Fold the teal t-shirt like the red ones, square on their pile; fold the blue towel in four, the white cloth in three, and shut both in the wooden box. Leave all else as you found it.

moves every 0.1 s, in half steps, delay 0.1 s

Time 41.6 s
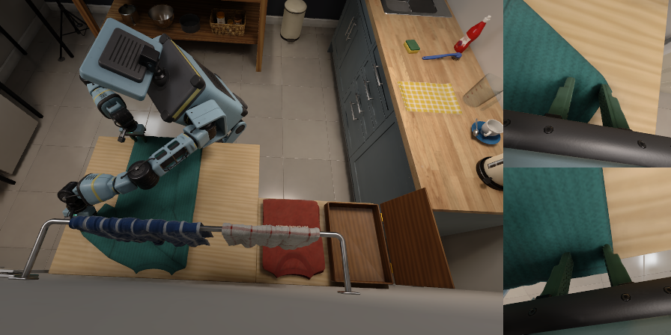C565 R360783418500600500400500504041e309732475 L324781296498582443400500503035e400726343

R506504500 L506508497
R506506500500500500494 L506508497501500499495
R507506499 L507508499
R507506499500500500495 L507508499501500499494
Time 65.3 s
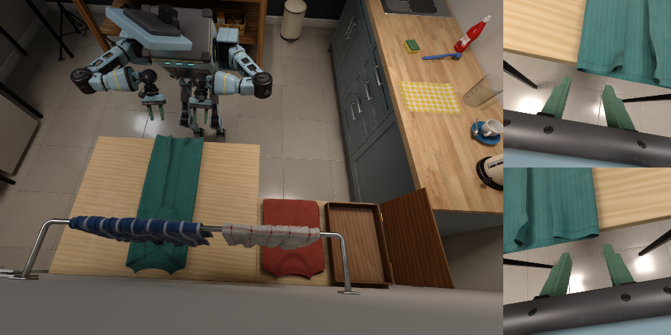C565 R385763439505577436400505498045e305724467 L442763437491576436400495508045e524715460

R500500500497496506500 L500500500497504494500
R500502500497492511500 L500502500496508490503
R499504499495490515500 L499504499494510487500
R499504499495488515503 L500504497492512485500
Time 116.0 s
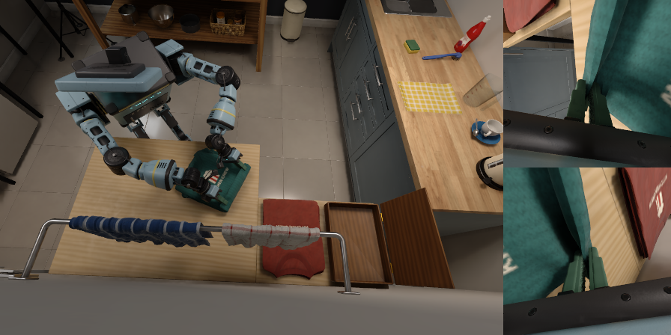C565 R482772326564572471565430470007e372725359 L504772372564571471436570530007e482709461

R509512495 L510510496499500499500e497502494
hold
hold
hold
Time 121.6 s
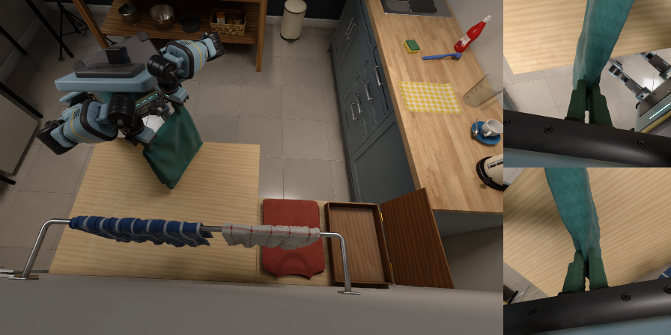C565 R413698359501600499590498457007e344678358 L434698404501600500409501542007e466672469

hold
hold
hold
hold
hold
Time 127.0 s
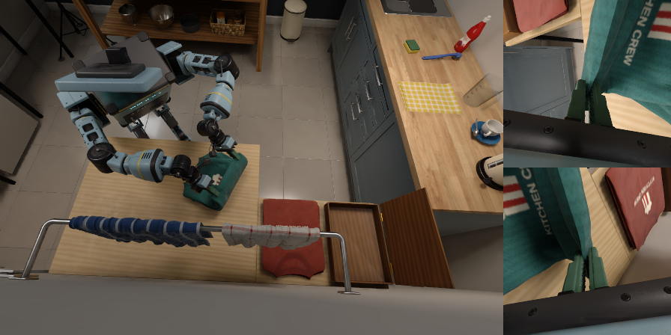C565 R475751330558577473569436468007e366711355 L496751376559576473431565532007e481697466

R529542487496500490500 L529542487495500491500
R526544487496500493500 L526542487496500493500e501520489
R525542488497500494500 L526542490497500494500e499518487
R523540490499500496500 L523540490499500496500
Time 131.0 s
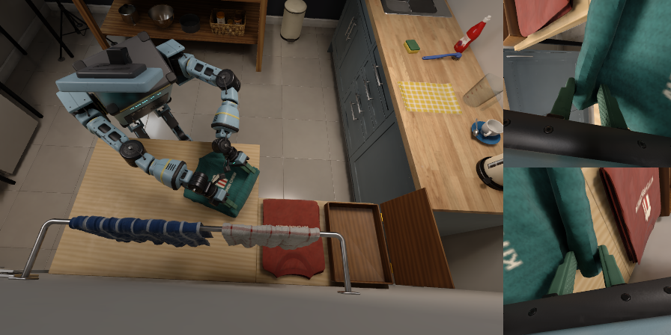C565 R492770322567567469561426472032e384729369 L513771368568567469440575528032e483711459

B503501500
B504502500
B504502500
B504502500
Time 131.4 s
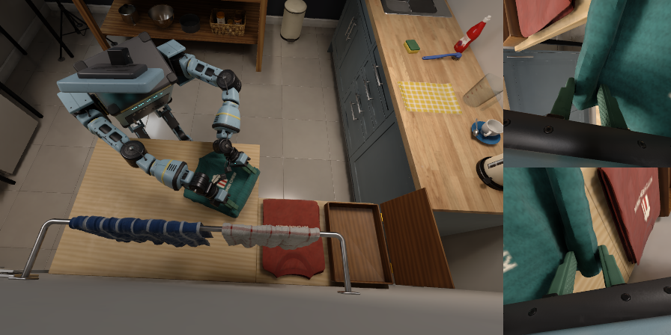C565 R493770321567567469561426472032e386729369 L514770367568567469440575528032e484711458

B504502500
B504502500
B505502500
B505502500
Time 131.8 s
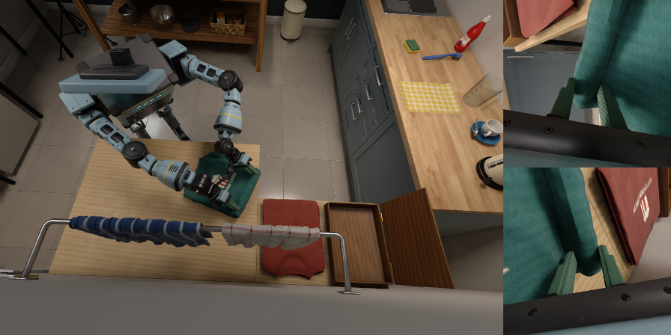C565 R495770320567567469561426472032e387729368 L516771366568567469440575528032e486711457

B505502500
B505502500
B505502500
B505502500
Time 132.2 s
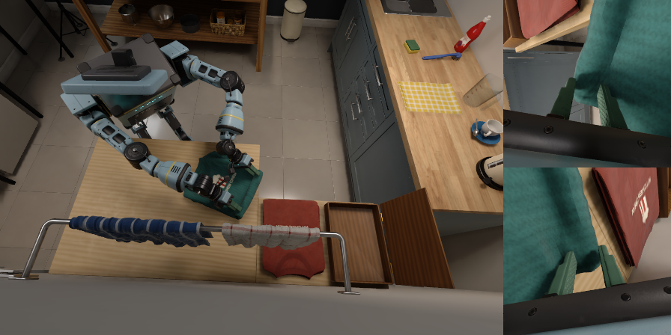C565 R497770319567567469561426472032e390729367 L518771365568567469440575528032e488711456

B505502500
B505503500
B505503500
B505502500
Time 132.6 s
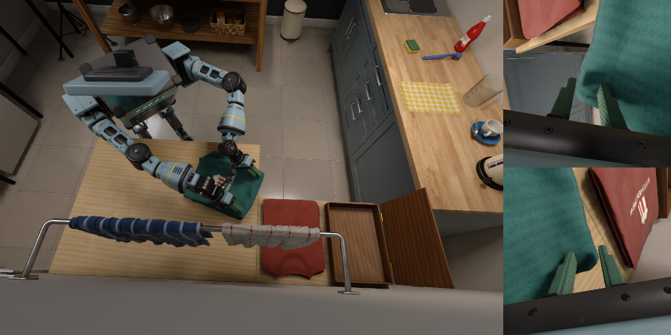C565 R499770318567567469561426472032e392729366 L521771364568567469440575528032e490711455

B505502500
B505502500
B504502500
B504502500
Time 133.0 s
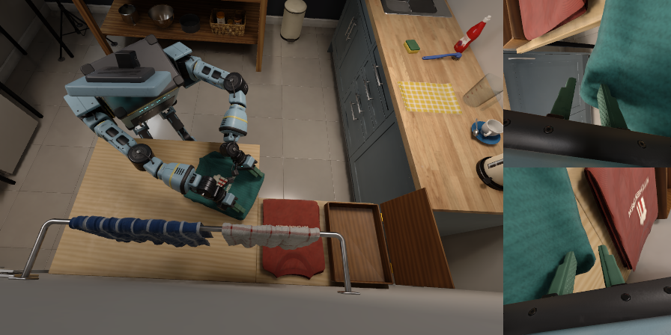C565 R501770317567567469561426472032e394729365 L523771363568567469440575528032e492711454

B504502500
B504502500
B504502500
B504501500
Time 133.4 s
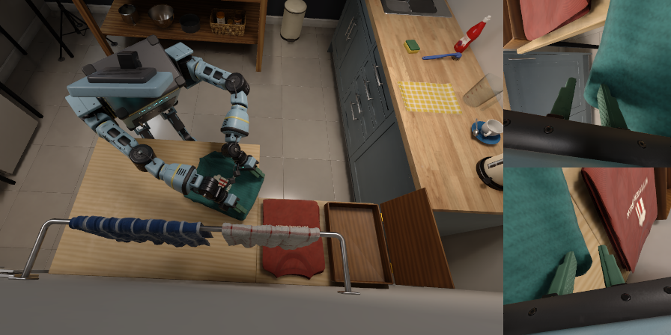C565 R503770316567567469561426472032e396729364 L524771363568567469440575528032e494711453

B504501500
B504501500
B503502500
B502502500
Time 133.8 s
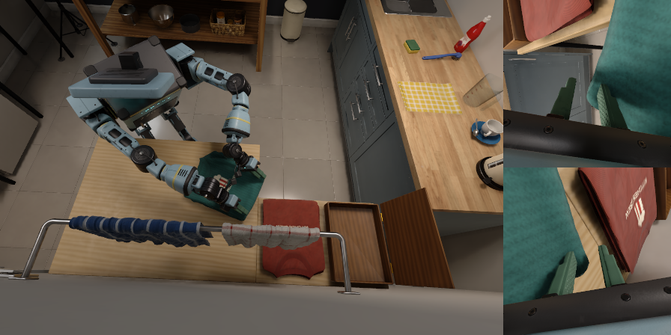C565 R504770316567567469561426472032e397729363 L526771362568567469440575528032e496711452

B502501500
B502501500
B502501500
hold
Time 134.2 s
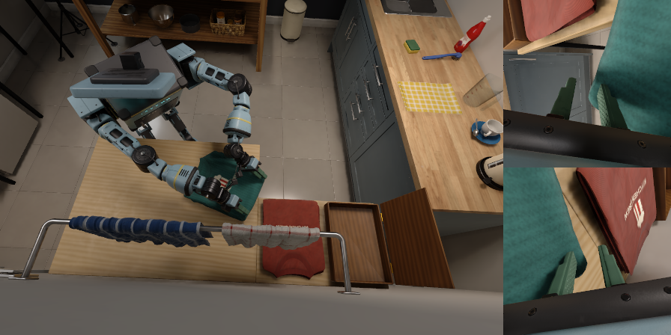C565 R506770315567567469561426472032e398729363 L527771361568567469440575528032e497711452

B501500500
hold
hold
B501500500
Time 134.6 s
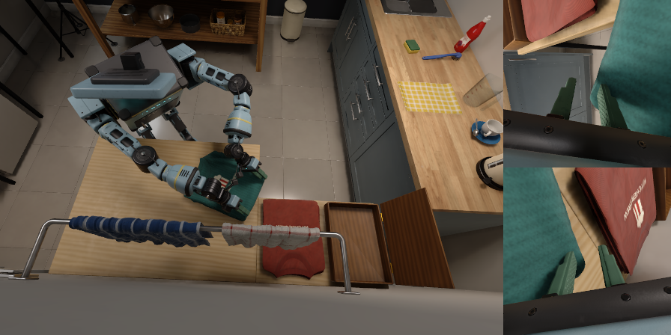C565 R506770315567567469561426472032e399729363 L527771361568567469440575528032e497711452

B502501500
hold
hold
hold
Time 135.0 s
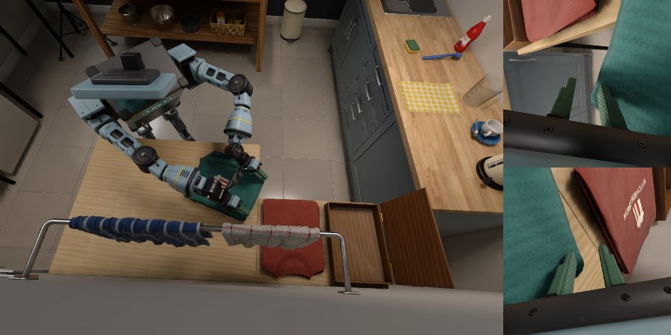C565 R507771315567567469561426472032e399729362 L528771361568567469440575528032e498711451

hold
hold
R488486505 L494486503
R475472512500500500503 L486470505500500500503
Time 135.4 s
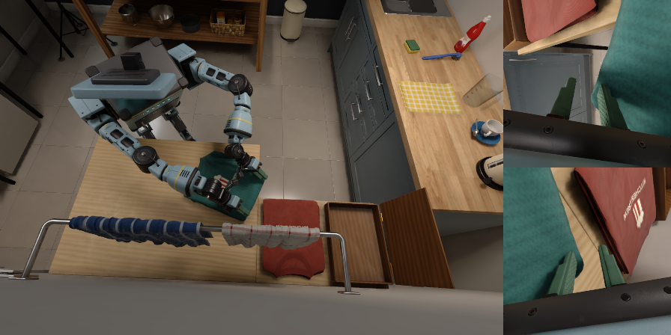C565 R507770315567567469561426472032e399729362 L528771361568567469440575528032e498711452

R464464514 L480460508
R462466518500500500504 L481464509
R457472521503500503500 L485474511503502503500
R451482523505502506500 L487484509504504507503
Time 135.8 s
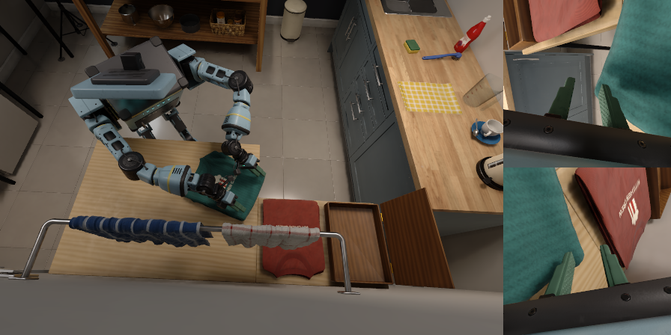C565 R500764318567567468561426472036e388722351 L524764362568567469440575528035e498707453

R442488525507504510500e453464469 L487490512507506510500
R435492529509506516500 L488494514506508513500
R425494533512508519500 L489494515508510515500
R418496534512508519503 L489496515509510516500
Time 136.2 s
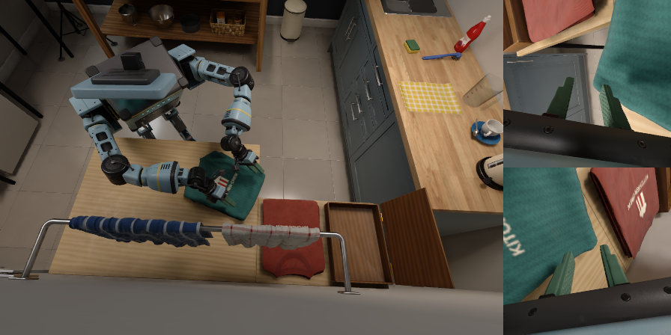C565 R488761323561573470565432466036e378715344 L522761365562572469436569534038e499704457

R410496535512508519500 L489494518510510518500
R406496539513508520500e448466482 L489496518510510518504
R406498545514508522500 L489498518509510516500e505492514
R406498548514508522500 L491500517510510518500
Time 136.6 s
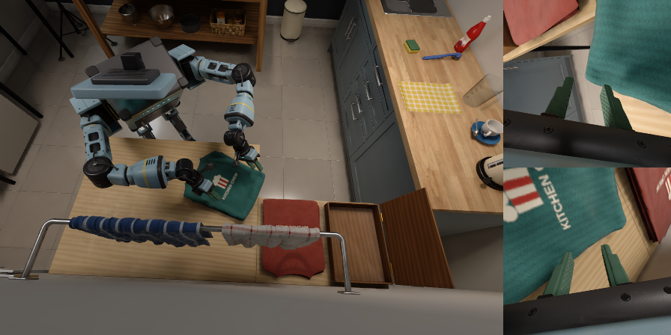C565 R469760331549583473571444457039e366709339 L519760369550582470431558544042e501704461

R410498549514510522500 L488498514510510518500
R414498554513510523503 L488502511512512519500
R424500559513508523500 L488500508512512519500
R433500563514508522500e489480502 L487502506513510518503
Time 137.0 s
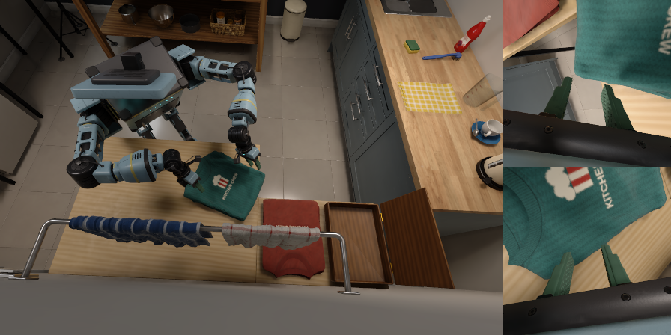C565 R452759340536591478574458448040e356704336 L517760371538588473429547552042e502703463

R450502567514510522500 L480502502512508516500
R465502569513510520500 L475504499515506516500
R478502571509508513500 L472504496515506516500
R485500573505506506503 L466502493515506516500
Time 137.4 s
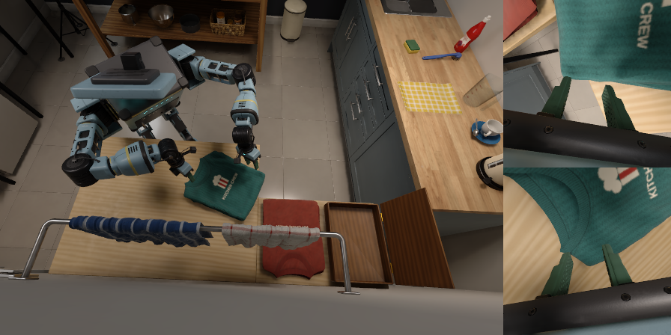C565 R438759356518597486576477439042e356701337 L513760372523596481427530562045e501704460

R488502576503506503500e528484516 L461502492515506516500
R492504577501506501500e530480518 L457502491516504515500
R493504576501506501500 L455502489515504513500
R495502578501506501500 L451500485513506515500
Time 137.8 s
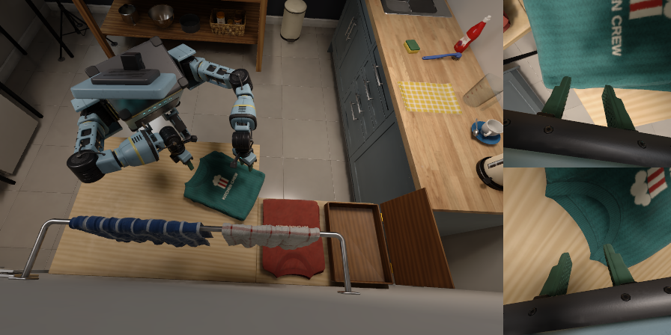C565 R435760372515598487573480435045e362698340 L505761371511599492427513567045e497706453

R496504576501506501500 L451502485513506515500
R501504575501506501500 L453504484512504513503
R504504572501506501500 L454502482512504513500e466504463
R504504570501506501503 L454502482511504512500
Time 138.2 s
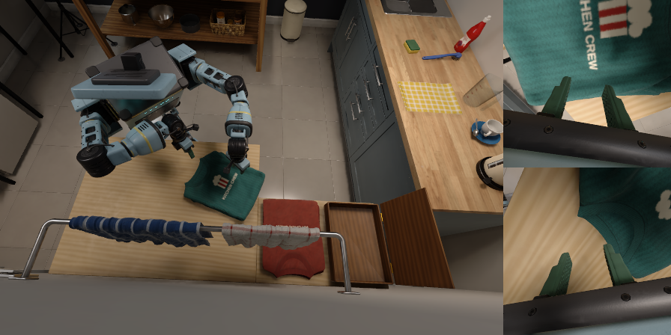C565 R435760388513598487570481431045e371695345 L494761367500600501429499571046e492708444

R505506565e544488533 L457502485509504510500
R508506563503504500500e542490535 L458504484509504510500
R510504556 L464504484508502509500
R509504549500504500500 L468504486507502507500
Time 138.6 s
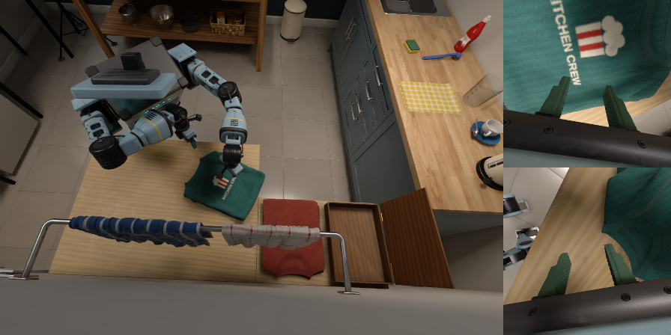C565 R436761401512598487568482429048e380693353 L486761364493599508432489572048e484709436

R506502530500502500500 L482500492504502504500
hold
hold
hold
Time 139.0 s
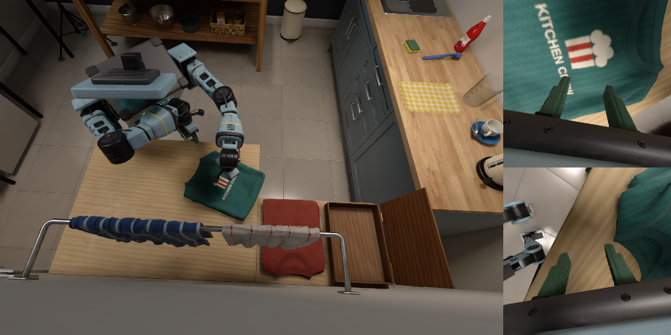C565 R437762409512598487566482427048e385693357 L480762362488598513434483573048e480711432

hold
hold
B500501498
B500504495
B500507492
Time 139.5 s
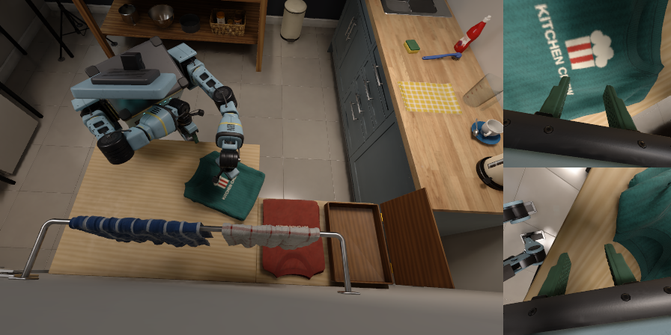C565 R437762409512598487566483427048e385693357 L480762362488599513434483573048e480711432

B500510488
B500512484
B500514481
B500517478
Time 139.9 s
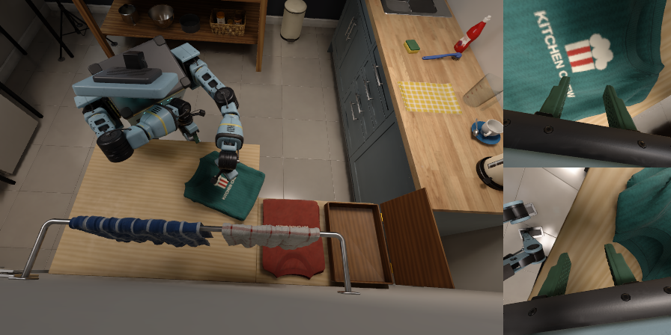C565 R438762409511598487563483425048e384693359 L479762360489599513437483575048e482711431

B500520474
B500522471
B501524469
B501526466
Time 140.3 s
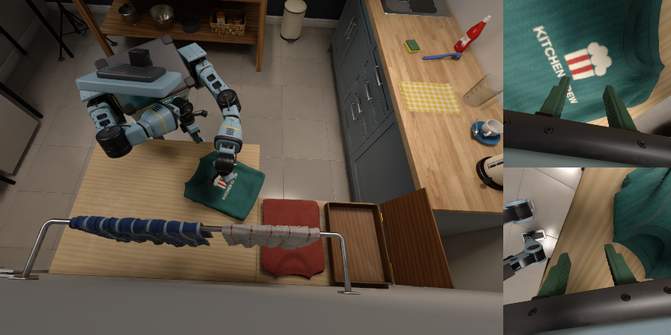C565 R440762410510598486557483420048e382693363 L477762358490599514443483580048e485711428

B501528463
B500530460
B500532458
B501534456
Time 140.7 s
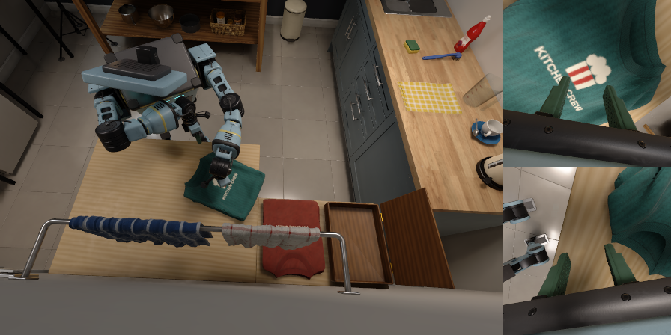C565 R442762409508598485548483414048e379693370 L473762354492598515452483586048e489711423

B501535454
B501536452
B501537451
B501538450
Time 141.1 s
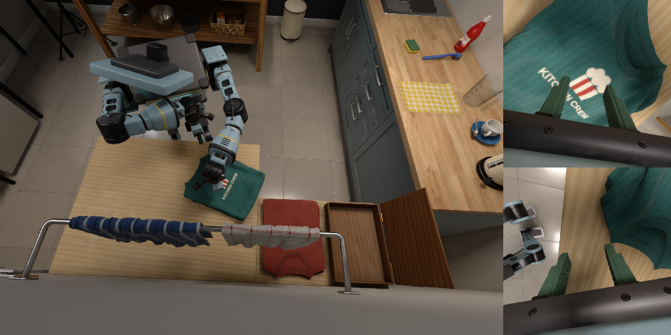C565 R445762409506598484535483408048e377693378 L468762349494598516465483592048e493711416

B502539448
B502540448
B501540447
B501540448
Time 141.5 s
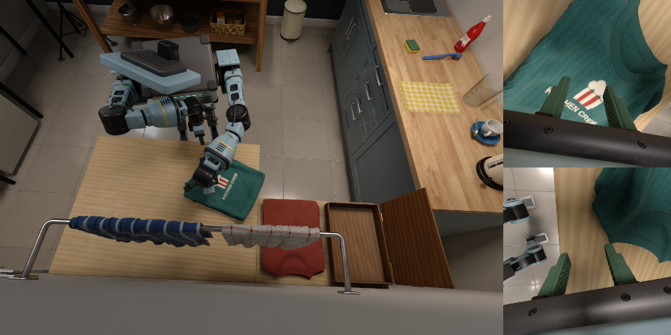C565 R448762408504598483520483404048e377693388 L462762346496598517480483596048e496711407

B501540447
B501540447
B502540447
B502540449
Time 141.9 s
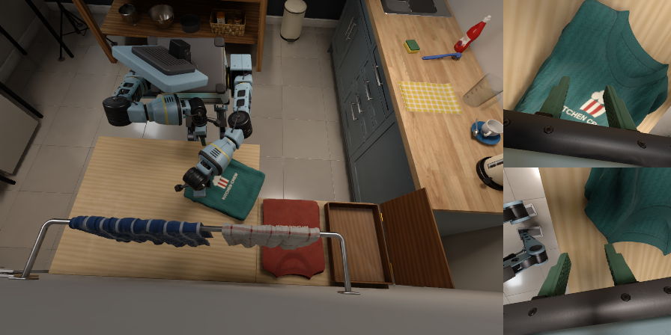C565 R451762407501598483505483402048e377693399 L454762343499598517495483598048e499711398

B501539450
B501537450
B501536452
B501535453
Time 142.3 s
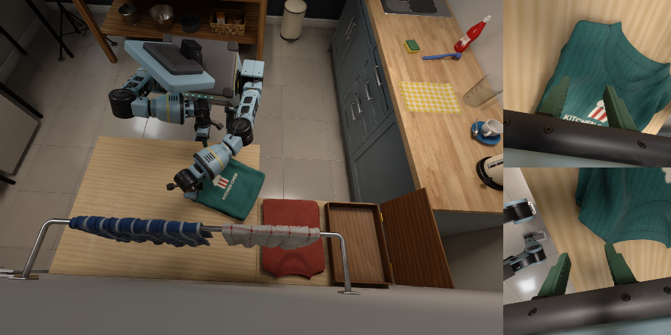C565 R454762405498598483492482402048e380693408 L448762342501598517509483598048e499711389

B501534455
B501533457
B501531459
B500529461
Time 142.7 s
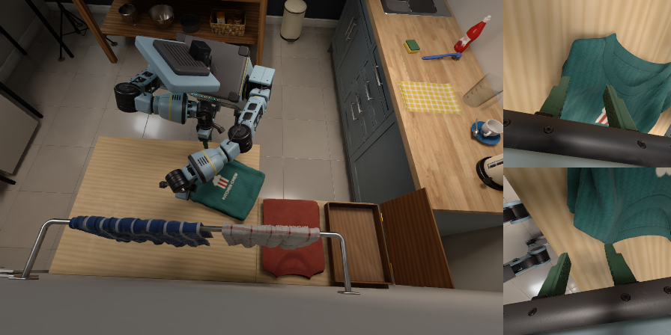C565 R456762403496598483478483404048e383693416 L442762341504598517522483596048e499711381

B500527465
B500525467
B500523470
B500521473
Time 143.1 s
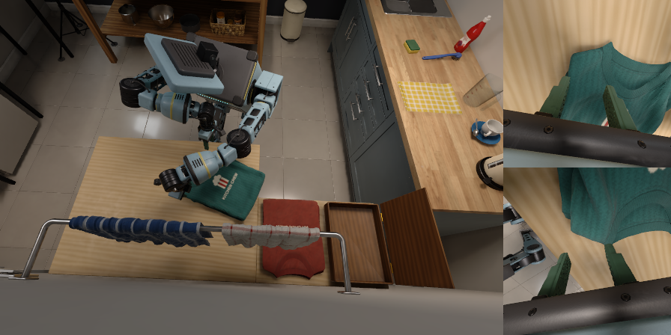C565 R457762401494598484467483407048e386693423 L436762341506599516533483593048e498711375

B500519476
B500516479
B500513483
B500510486
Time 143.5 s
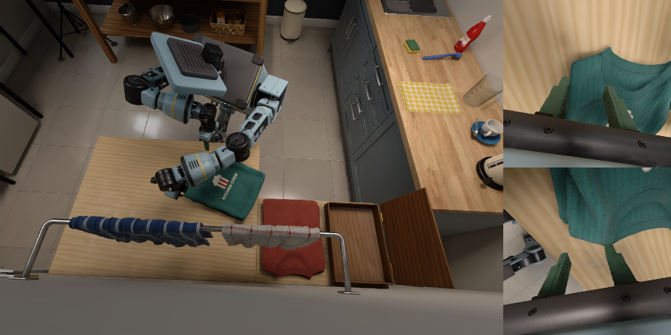C565 R458762400493598484461483410048e389693426 L433762342507599516539483590048e497711371

B500508489
B500506493
hold
hold
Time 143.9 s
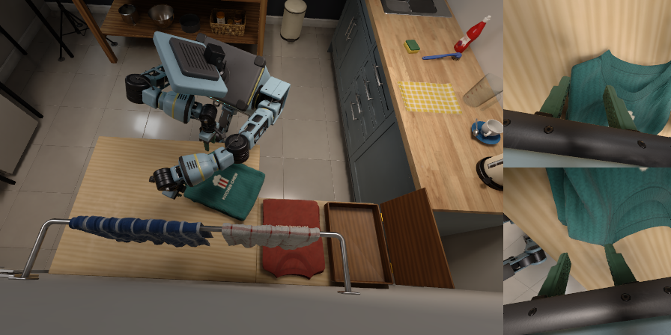C565 R459762400492598484458483411048e390693428 L432762342507599516542483589048e496711369

hold
hold
hold
R506510500501500499500 L504510499499500501500
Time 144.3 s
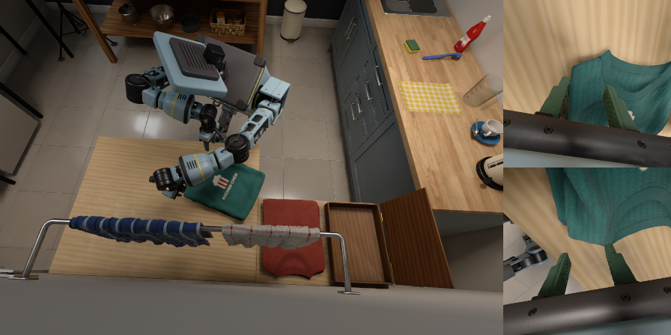C565 R459762400492598484458483411048e390693428 L431762342507599516542483589048e496711369

R510522499504500499500 L507522496496500501500
R514532498507500496500 L510532493494500503500
R516536499507498496500 L512536495493500504500
R513540499507498496500 L510540496493498504500
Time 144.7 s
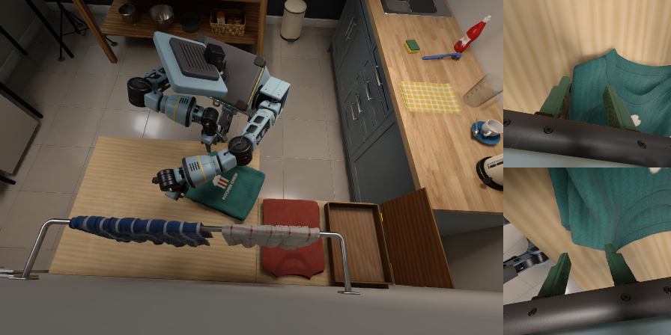C565 R461767400494599488458487410048e391696426 L433767341506599512542486590048e500712367

R510540499507500496500 L507542496493498504500
R507540499506500497500 L504542496494500503500
R507540499 L503540497
R504534499e507512493 L503534500e500512497
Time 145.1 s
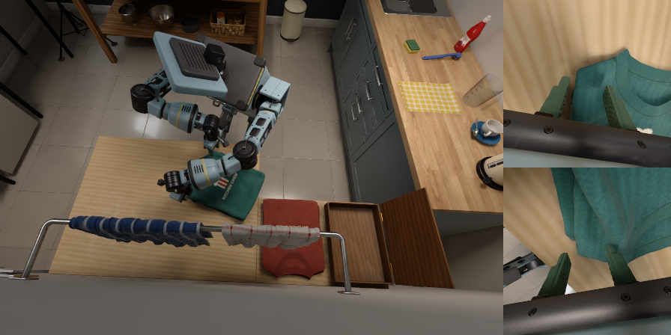C565 R463776399496600492458492410048e393702423 L435776340504600508542491590048e505716364

R501528499 L501528499e500506500
R501516499 L500514500
hold
hold
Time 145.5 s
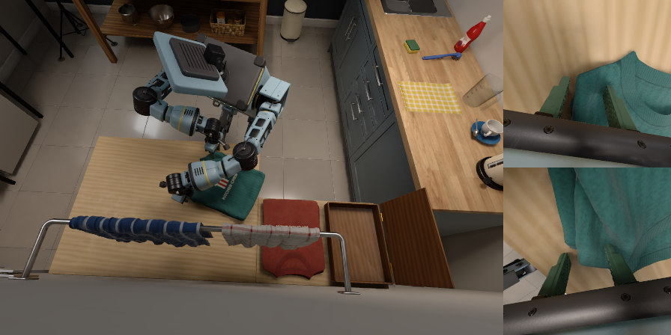C565 R464781399496600492458492410048e394705422 L435781340504600508542491590048e505718364

L500500500
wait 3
R496502501 L500502500
R494504503 L500504500
R496504501 L500506500
R499504501 L500506500
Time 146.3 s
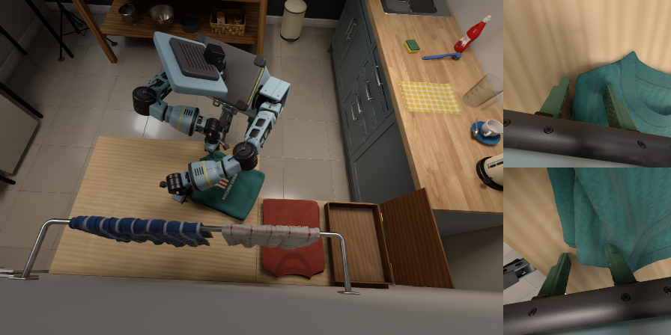C565 R463781399496600492458491410048e394705422 L435781340504600508542491590048e505718364

R500506500 L501506501
hold
R499504499 L500504500
R499506499500500500493 L500504500500500500494
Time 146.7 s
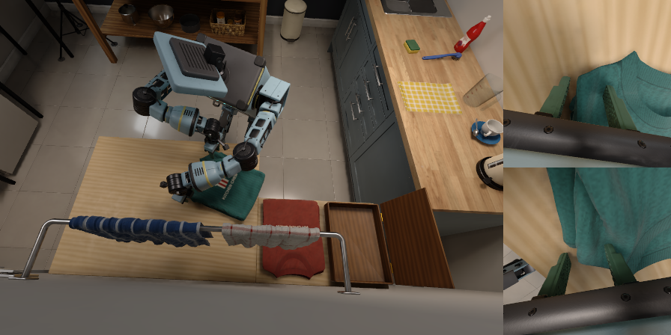C565 R463782399496600492458491410048e393706422 L435782340504600508542491590048e505718364

R499504496 L500506503
R499500496500500500492 L503504506500500500493
R497502494 L503504506
R496502493500500500492 L503504506500498500492
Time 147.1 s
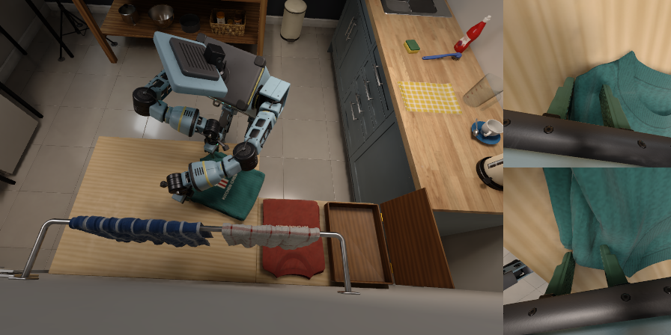C565 R463782399496600492458491410036e393706422 L435782341504600508542491590036e505718364

R496502493 L503504506
R497504494500500500495 L504506504500500500494
R496504493 L503504506
R496502493500500500493 L503504506499500501494
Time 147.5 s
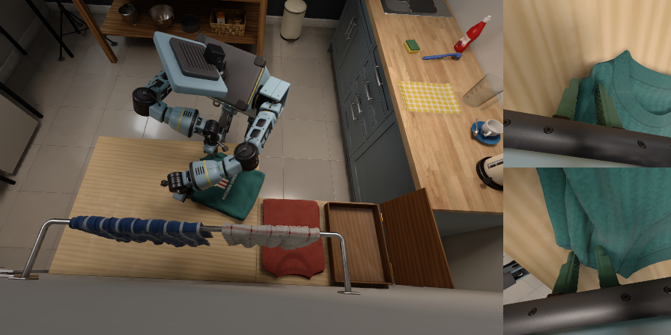C565 R462782398496600492458491410024e393706422 L436782342504600508542491591024e506718363

R496504493 L503504506
R497504494503500500493 L503504506500500500493
R496504493 L503504506
R497504494500500500494 L503506503500500500494
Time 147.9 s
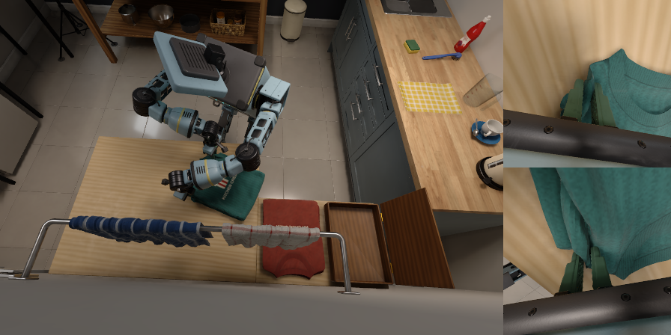C565 R461782396496600492458491410011e393707422 L436782344504600508542491590011e508718363

R496504496500500500494 L503504503500500500495
R497504497 L503504503
L501506501
hold
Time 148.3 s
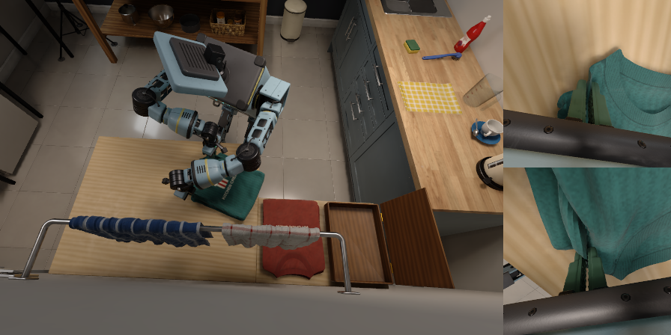C565 R461782395497600492458492410005e392707422 L437782345504600508542491591005e508717363

R499504499500500500490 L500506500501500501490
hold
hold
hold
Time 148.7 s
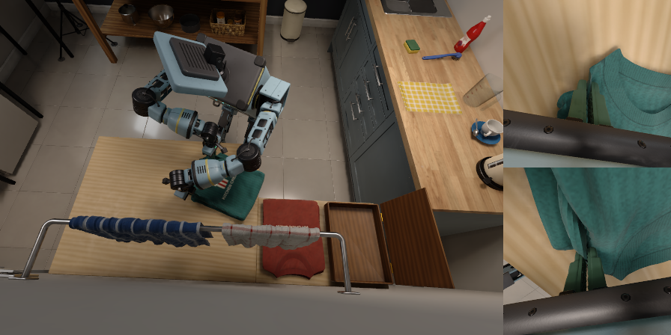C565 R461782395497600492458492410004e392707422 L437781345504600508542491591004e509718362

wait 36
R499494499 L500496500
R500484500 L500486500
R500476500 L501478499
R503472500500500503500 L504474499
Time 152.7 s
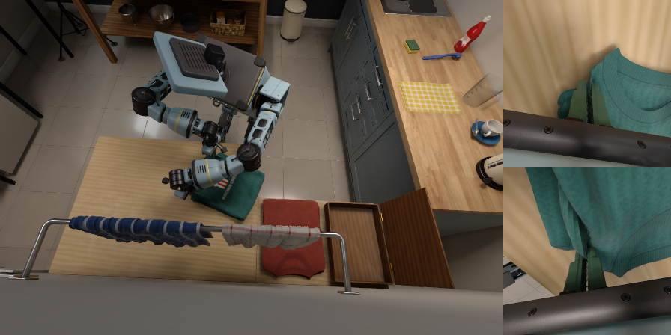C565 R461781395497600492458492410004e392706423 L437780345504600508542491590004e509717362

R504472499 L507474499
R509476498 L510476499
R516478497497500500500 L517478495501502499500
R524480494496500501500 L524480491503502497500
